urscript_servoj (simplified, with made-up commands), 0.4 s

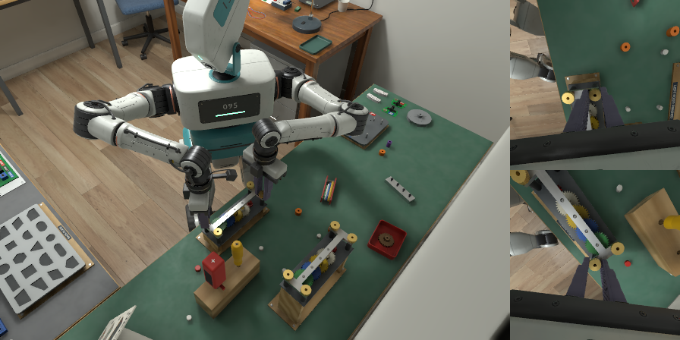R joints 124 31 -113 95 118 -84 160, 464 -144 111, 0 0 -100, 97 -24 0, 23. L joints 101 21 -80 100 -78 102 -155, 406 47 111, 0 0 -100, 83 56 0, 24. Torso joints 222. Base. Camera 1070 -160 1029, -63 17 -76, 24 97 2
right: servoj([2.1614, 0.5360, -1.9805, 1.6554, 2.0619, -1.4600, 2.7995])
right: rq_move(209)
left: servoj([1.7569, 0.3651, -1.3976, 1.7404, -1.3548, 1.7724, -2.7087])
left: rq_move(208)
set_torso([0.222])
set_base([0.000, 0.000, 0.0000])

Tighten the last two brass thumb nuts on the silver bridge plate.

right: servoj([2.1571, 0.5376, -1.9745, 1.6553, 2.0580, -1.4636, 2.7694])
right: rq_move(185)
left: servoj([1.7587, 0.3654, -1.3998, 1.7403, -1.3534, 1.7707, -2.6765])
left: rq_move(186)
set_base([0.000, 0.000, 0.0003])
